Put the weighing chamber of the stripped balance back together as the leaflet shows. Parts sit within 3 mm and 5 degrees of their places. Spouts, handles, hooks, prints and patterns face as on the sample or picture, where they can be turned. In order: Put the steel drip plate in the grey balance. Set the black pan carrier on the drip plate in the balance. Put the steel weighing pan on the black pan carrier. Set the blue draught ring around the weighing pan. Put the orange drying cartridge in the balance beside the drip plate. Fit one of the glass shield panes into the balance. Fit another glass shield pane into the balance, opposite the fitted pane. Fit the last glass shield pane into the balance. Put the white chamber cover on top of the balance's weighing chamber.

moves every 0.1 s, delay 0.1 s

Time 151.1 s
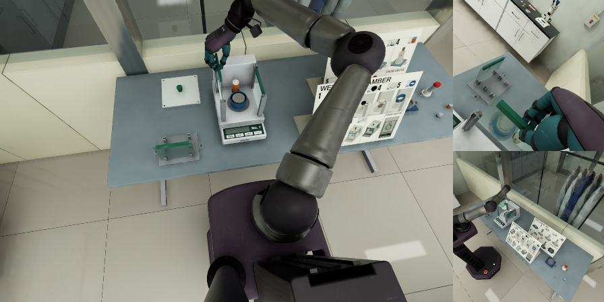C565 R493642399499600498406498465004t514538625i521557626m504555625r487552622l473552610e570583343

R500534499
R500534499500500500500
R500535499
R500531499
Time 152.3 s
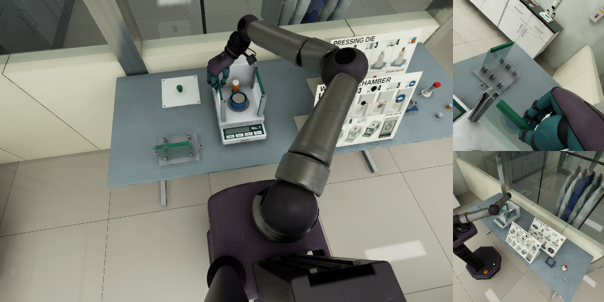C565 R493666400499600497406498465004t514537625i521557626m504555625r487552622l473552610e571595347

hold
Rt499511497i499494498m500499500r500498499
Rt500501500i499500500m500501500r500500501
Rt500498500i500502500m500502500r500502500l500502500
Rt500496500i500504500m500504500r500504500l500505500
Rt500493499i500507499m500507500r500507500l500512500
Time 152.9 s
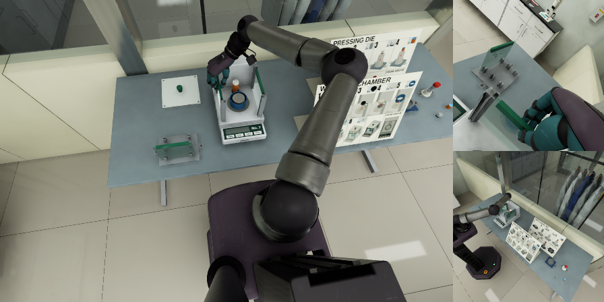C565 R493667400499600497406498465007t515536626i521558626m504556626r487553622l473552610e571596347

Ri500505499m500505500r500509500l500512500
Rt500498499i500502500l500508500
Ri500499500
hold
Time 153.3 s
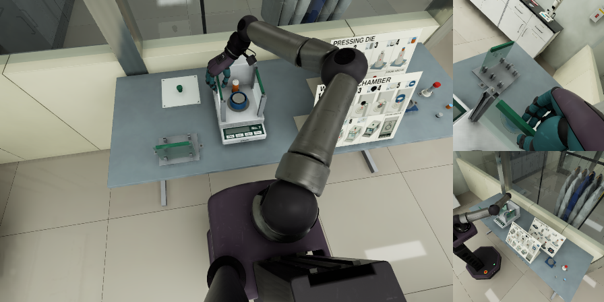C565 R493667400499600497406498465019t515530625i521564625m504562625r487561621l473564610e571596347

Rt500501500
Ri500499500
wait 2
R500490499t500498500i500502500m500503500r500503500l500503500
R499481497500501500500
R495471492500505500500
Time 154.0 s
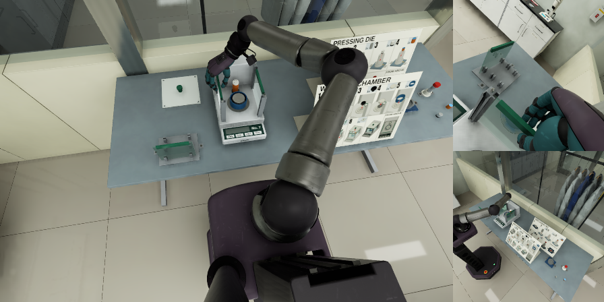C565 R493666400499600497406498465017t515531624i521562626m504563625r487563621l473565610e571595347

R490469484500511500500i500501500
R483477475500517500500e513473483
R478488469501521501500
R476498466501524501500
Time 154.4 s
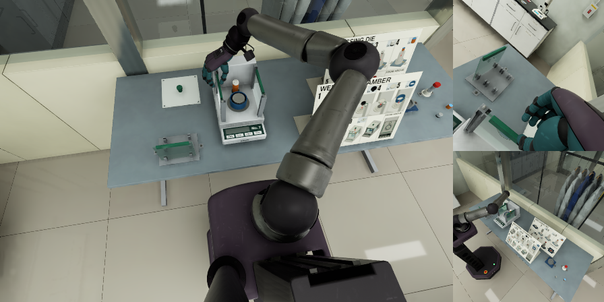C565 R490658396499600497403498474020t515529624i521564626m504565626r487565621l473568610e573588343

R476503466501525501500
R477504467500526501500
R478504468500526501500
R479504470500526500500
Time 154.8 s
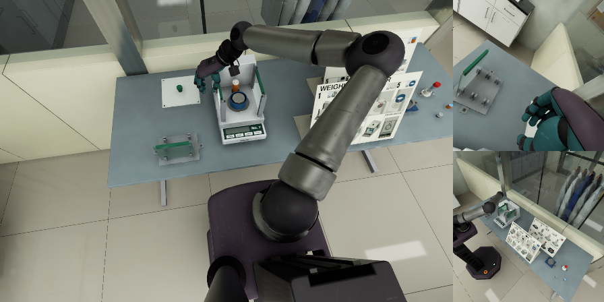C565 R482658386498600498400498501021t515529624i521564626m504565626r487565621l473568610e575578337

R479504470501526500500
R479504471501526500500
R480504471501526500500
R480504472501526501500
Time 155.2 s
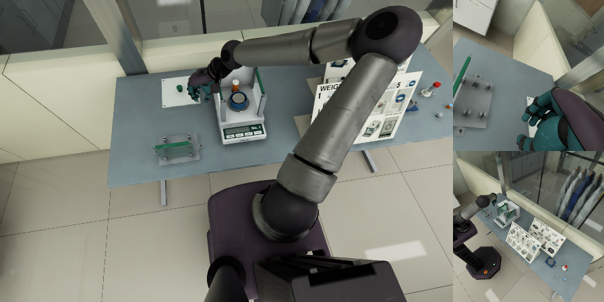C565 R475659377498600499404498529021t515529624i521564626m504565626r487565621l473568610e567562331

R481504472501526501500
R481503473501524501500
R482502475501523500500
R483501477501522500500
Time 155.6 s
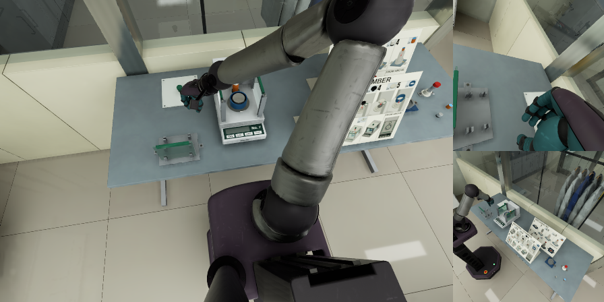C565 R469661368498600500416498555021t515529624i521564626m504565626r487565621l473568610e545546322

R484501478501521500500
R485500478502520501500e433486456
R484500478502519500500e440491456
R485501477501519500500
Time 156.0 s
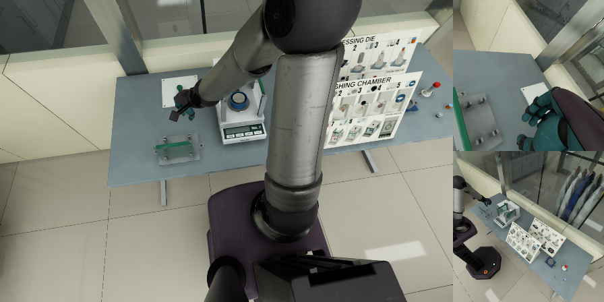C565 R464662361497600501431498573021t515529624i521564626m504565626r487565621l473568610e521538308

R484502476501519500500
R483503475501518500500e447503450
R482503474501518500500e449507446
R481504472501517500500e450511442
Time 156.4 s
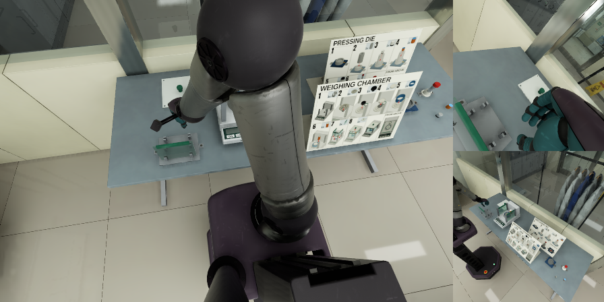C565 R458663354498600502448497585021t515529624i521564626m504565626r487565621l473568610e504537294

R477510468501514500500e450517441
R475515466501511500500e452521446
R481521473e464519471
R489522484
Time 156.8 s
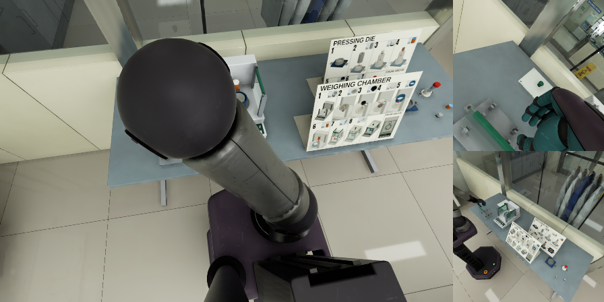C565 R452666345499600503463496593021t515529624i521564626m504565626r487565621l473568610e489541277

R497516493
R500509498
hold
hold
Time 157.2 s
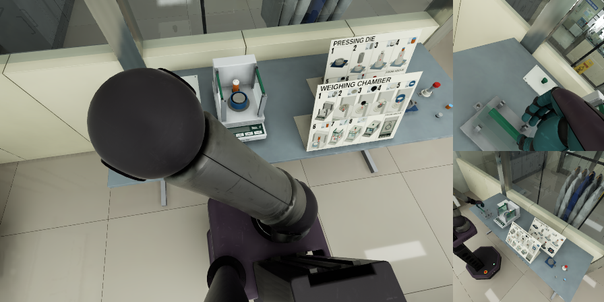C565 R449672341499600504465496594021t515529624i521564626m504565626r487565621l473568610e484545276

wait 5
R502499500
hold
hold
hold
R501501499
R501507499
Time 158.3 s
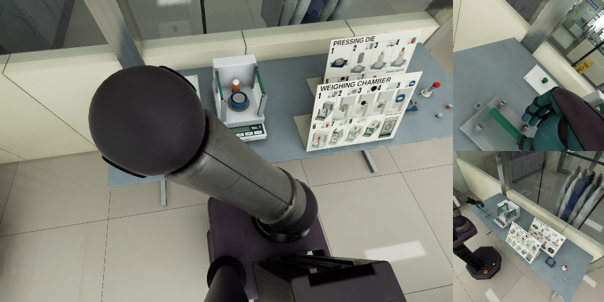C565 R449672341499600504465496594021t515529624i521564626m504565626r487565621l473568610e484545277

R501515500
R501521501
R501524500
R502522500
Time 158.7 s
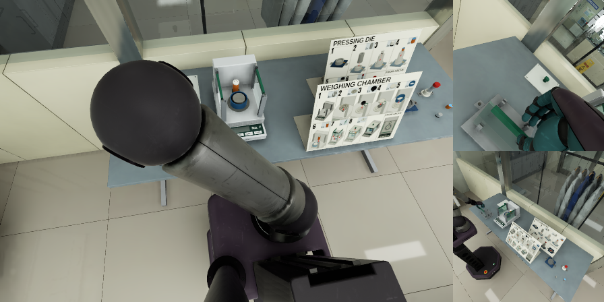C565 R449676341499600504465496594021t515529624i521564626m504565626r487565621l473568610e482546281

R502517499500501501500
hold
R501505499
R501501499500500500500
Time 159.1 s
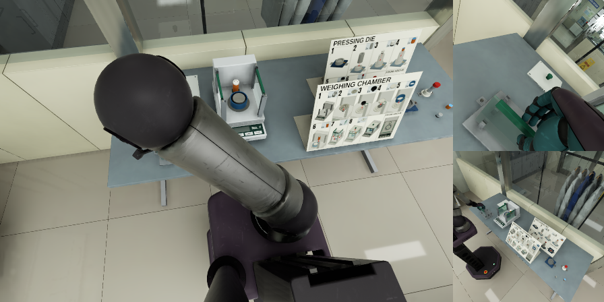C565 R449682341498600504466496594021t515529624i521564626m504565626r487565621l473568610e479550287

hold
hold
hold
Rt500505500i500494500m500494500r500495500l500495500
hold
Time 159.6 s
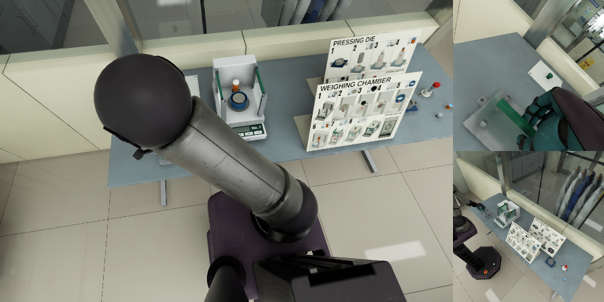C565 R449682341498600504466496594020t515529624i521564626m504565626r487565621l473568610e479550287

Rt500505500i500494500m500494500r500495500l500494500
Rt500505500i500494500m500494500r500495500l500494500
Rt500504500i500494500m500494500r500495500l500494500
Rt501500500i500498500m500494500r500495500l500494500
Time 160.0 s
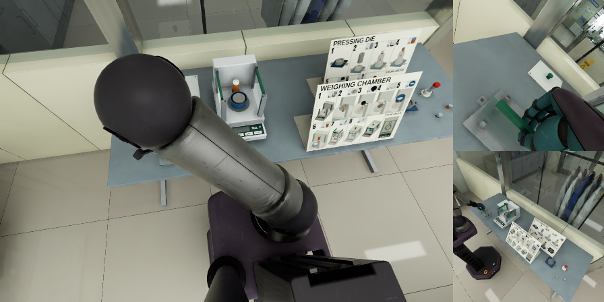C565 R449682341498600504466496594008t515535625i521558626m504557626r487559622l472560610e479550287

Rt500502499i500496498m500499499r500493500l500492499
Rt501510497i500494498m500499499r500493500
Rt501518494i499491497m500498498
Rt502521492i499488496m500496498
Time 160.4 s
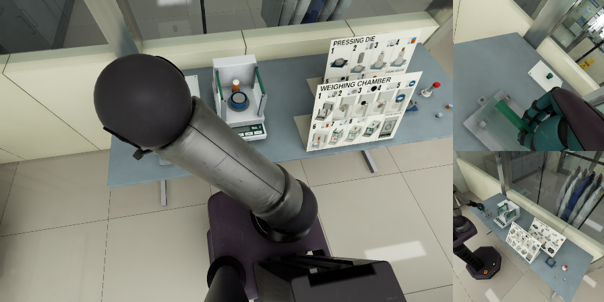C565 R449682341499600504466496594006t515535625i521556626m504554625r487551622l472551609e479550287

Rr501497499
Rt501519493i499487495m501495497r501496498
hold
Rm501495498
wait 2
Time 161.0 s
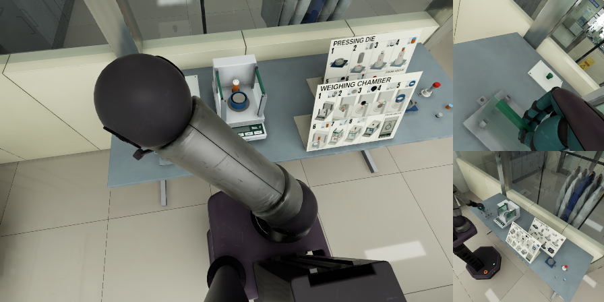C565 R449682341498600504466496594004t515536624i521556626m504554625r487550622l472551609e479550287

R501491500
R501482500
R501471500
R502466499
R503464500
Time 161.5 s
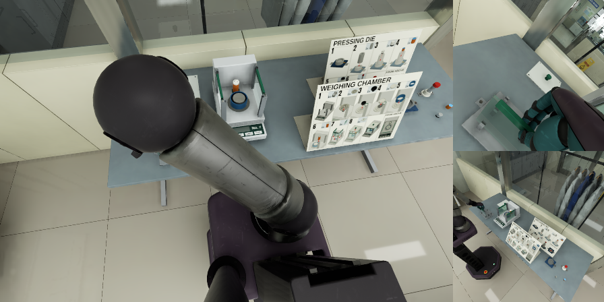C565 R449678341499600504466496594004t515536624i521556626m504554625r487550622l472551609e481548283

R504466501500500499500e510490460
R505469501e499500449
R505471502e486514435
R508465504e483522428
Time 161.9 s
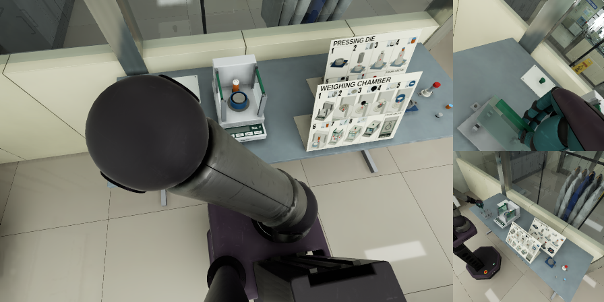C565 R450668342500600504466497594004t515536624i521556626m504554625r487550622l472551609e484544271

R516453510501500500500e493518436
R528445517501500499500e509503459
R541446524e520489484
R551454530501500498500e526481505
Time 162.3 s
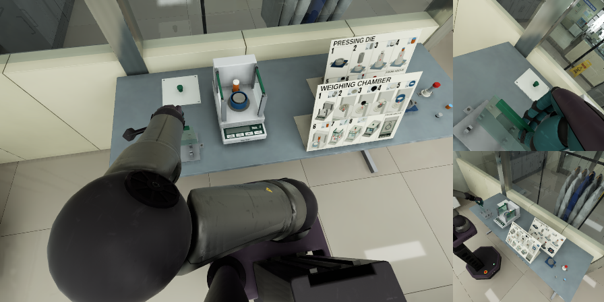C565 R454655345500600504465496594004t515536624i521556626m504554625r487550622l472551609e483548252

R556462533501500497500e528478518
R559468535e529478524
R560471536500500497500e529479527
R561472536e528482527
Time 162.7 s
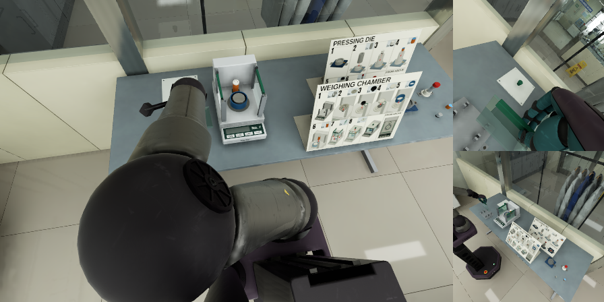C565 R470642354502600505465496594004t515536624i521556626m504554625r487550622l472551609e491541255

R561472536501500497500e527485527
R561472536e525487526
R561472536501500498500e524489526
R560472536t500518493e522491526
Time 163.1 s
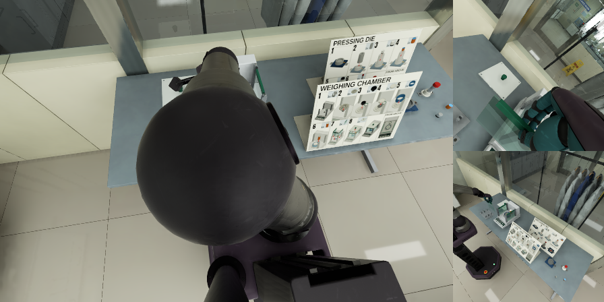C565 R489633366505600505465497594004t515536624i521556626m504554625r487550622l472551609e500535264

R560472535500500498500e520493527
R555478532e516495527
R547490526e512497527
R534502518
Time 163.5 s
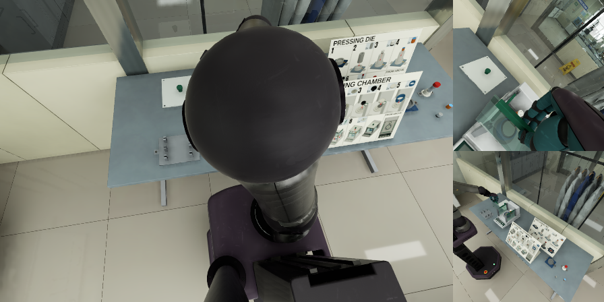C565 R507625377507600505465498594004t515536624i521556626m504554625r487550622l472551609e507533273

R520511510
R509513504
R504509501501501500500
hold
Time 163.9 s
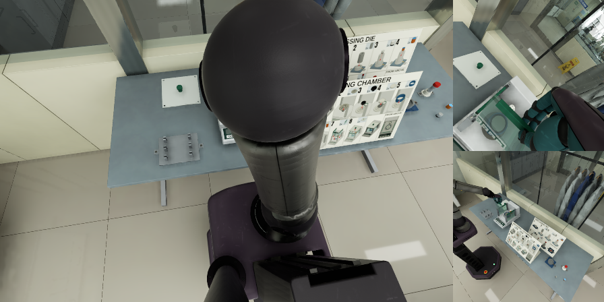C565 R515627382507600505465498594004t515536624i521556626m504554625r487550622l472551609e509533280

hold
hold
hold
R500501499499499501500
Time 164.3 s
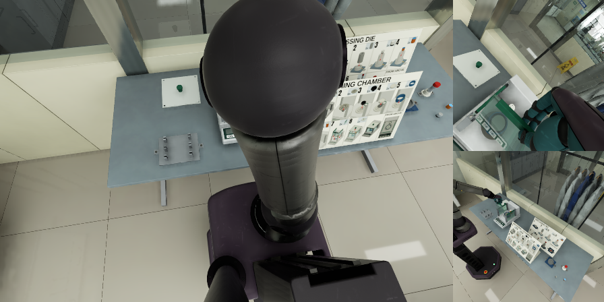C565 R516628382507600505466498594004t515536624i521556626m504554625r487550622l472551609e509533280

R501504500499498502500
R501506501499498502500
R502506501
hold
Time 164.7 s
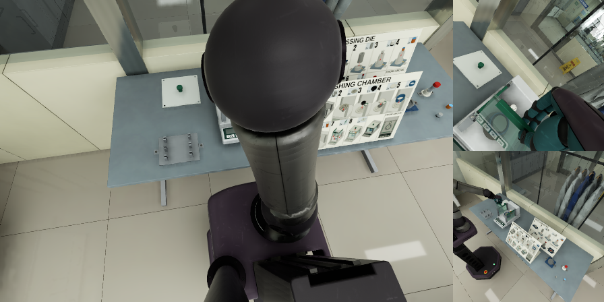C565 R515630382506600504464498593004t515536624i521556626m504554625r487550622l472551609e509533282

hold
Rt499518494
hold
hold
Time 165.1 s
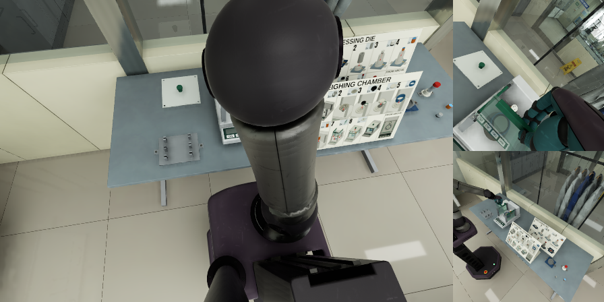C565 R515631383505600504464498593004t515536624i521556626m504554625r487550622l472551609e509533283

hold
hold
R501500499
R501501499
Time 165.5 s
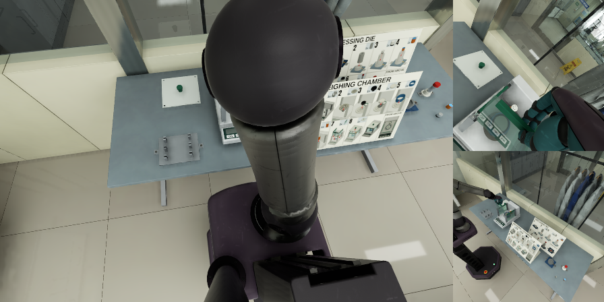C565 R515631383505600504464498593004t515536625i521556626m504554625r487550622l472551609e509533283

R501503499
R501503499
R501504498
R500503498
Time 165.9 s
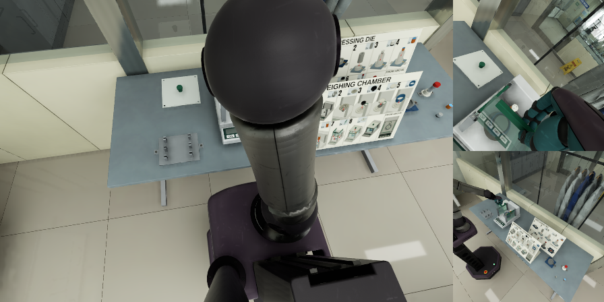C565 R515632383505600504464498593004t515536625i521556626m504554625r487550622l472551609e509533284

R500503498
R500503499
R500504499
R500504499
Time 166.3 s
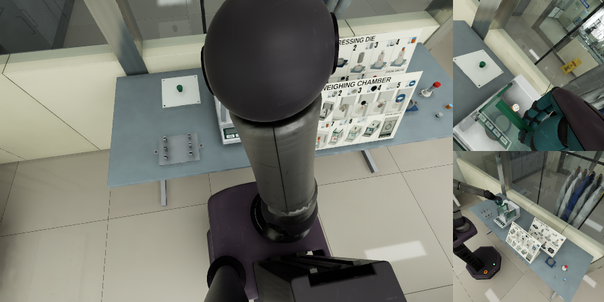C565 R515633383505600504464498593004t515536625i521556626m504554625r487550622l472551609e509533284

R501504499
R503504499499500501500
R504504499
R505504500499500503500
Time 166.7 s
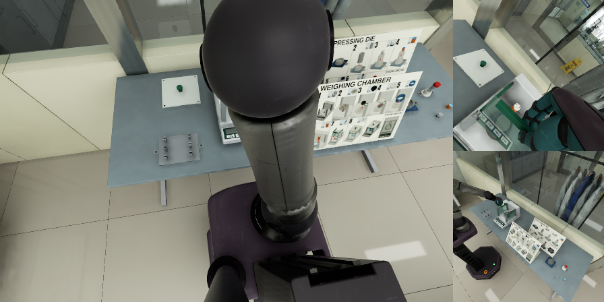C565 R515635383505600504464498593004t515536625i521556626m504554625r487550622l472551609e508534286

hold
R504501499
hold
hold
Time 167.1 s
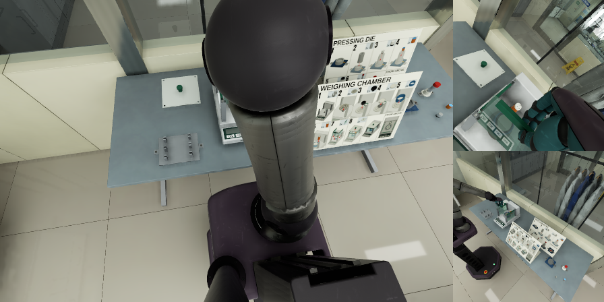C565 R516636383503600503464498593004t515536625i521556626m504554625r487550622l472551609e509534287

hold
Rt499518493i500488496
hold
R503501500500500501500
R505505500499500503500
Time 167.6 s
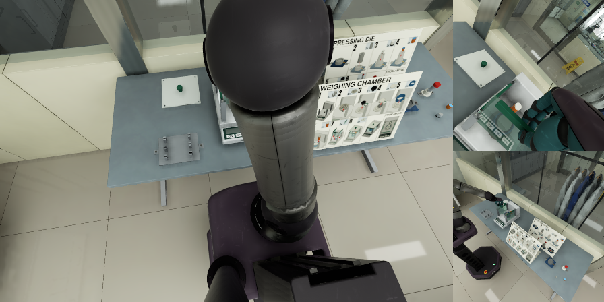C565 R516636383503600503464498593004t515536625i522556626m504554625r487550622l472551609e509534287

R506510500498500504500
R506515500498500504500
R505521500499500503500
R505527500500500503500e493509525
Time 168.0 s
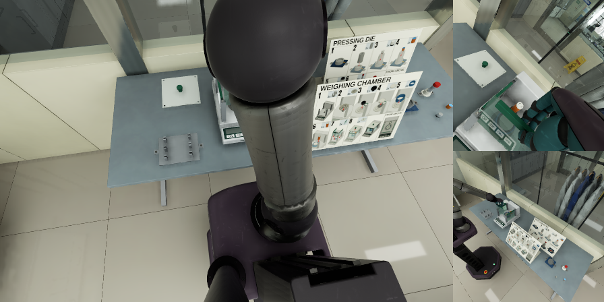C565 R517639383499600501464499593004t515536624i522556626m504553625r487550622l472551609e509535291

R504532499
R503534499
R502535499
R501535499
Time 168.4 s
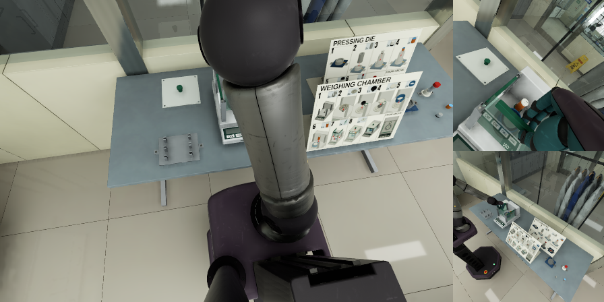C565 R518649383497600501464498593004t515536624i522556626m504553625r487550622l472551609e506538299

R501533499
R501530499
R501525499
R501519499
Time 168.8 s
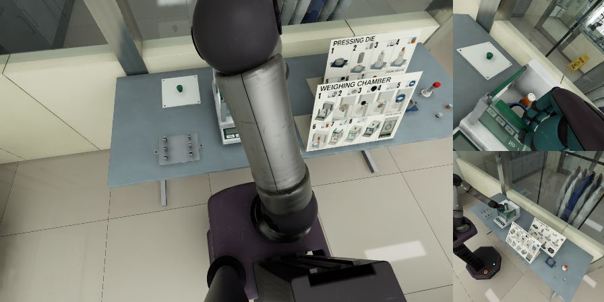C565 R518660383497600501464498593004t515536624i522556626m504553625r487550622l472551609e503543308

R501514499
R501510499
R501507499
hold
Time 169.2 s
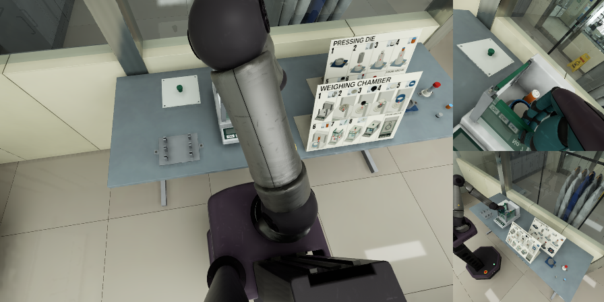C565 R518666383497600501464498593004t515536625i522556626m504553625r487550622l472551609e501546312

R501501499
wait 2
Rt499514495i499492497m500497498
Rt500505499i500497499m500499500r500499500
Rt500499500i500501500m500501500r500501500l500501500
Rt500497500i500503500m500504500r500504500l500504500
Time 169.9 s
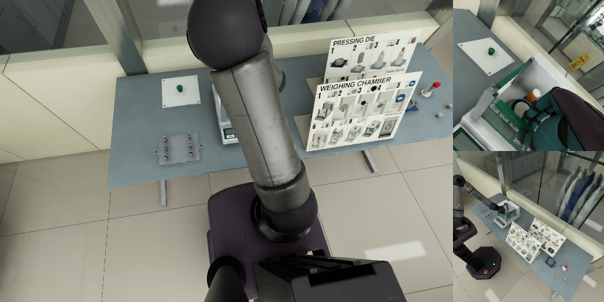C565 R518666383497600501464498593005t515535625i522556626m504553625r487550622l472551609e501547313

Rt500495500i500505500m500506500r500505500l499506500
Rt499495499i500508499m500508500r500508499l500511500
R501500499t500497499i499505499r500509500
Rt500501499i499502499r500508500l500507500
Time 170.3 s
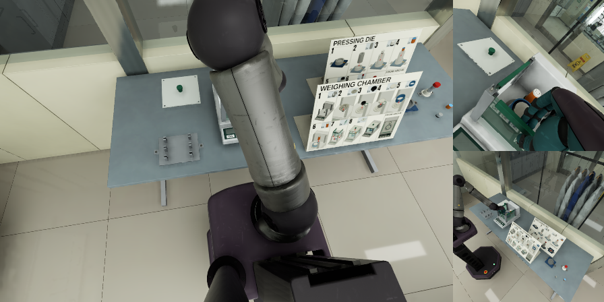C565 R518667383497600501464498593017t515530624i522562626m504560625r487556621l472559609e501547313

Rt500502500l500504500
hold
Ri500499500
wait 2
R501491499t500488500i500512500m500512500r500512500l500512500
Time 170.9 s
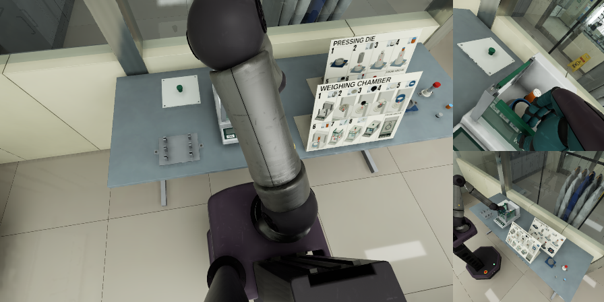C565 R518667383497600501464498593016t515531624i521562625m504562625r487563621l472565609e501547313

R500482500
R493470504l501510500
R484465511500499500500e504486476
R469472522500498500500
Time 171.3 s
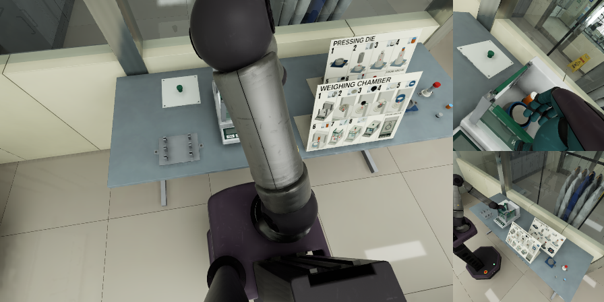C565 R516661384497600501464498593039t515520624i521574625m504574625r487574621l472577609e502545310

R456483531500496500500
R446493537500495499500
R442498539500495499500
R441499539500494499500e471523514
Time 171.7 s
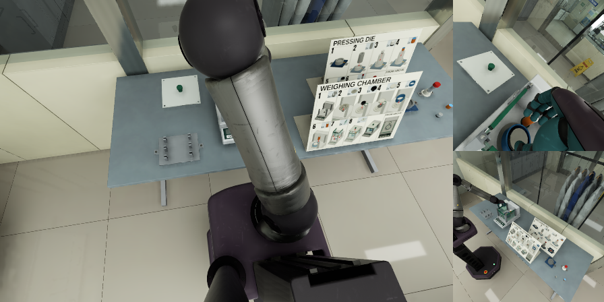C565 R503656394497600501460498592040t515519624i521574625m504574625r487575621l473577609e499544307

R441499539500494500500e470527515
R441499539500493500500e470530516
R441500539500493500500e472532518
R441501539500492500500e474535519
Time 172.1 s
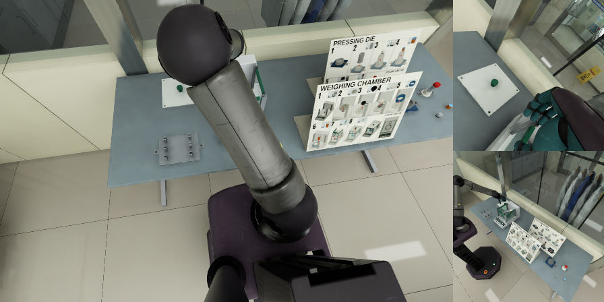C565 R484656406498600500454499589040t515519624i521574625m504574625r487575621l473577609e490552312

R441504539501493500500e476538521
R443509539501493500500e478543524
R444515538501493500500e481547527
R447524536500493500500e484552529
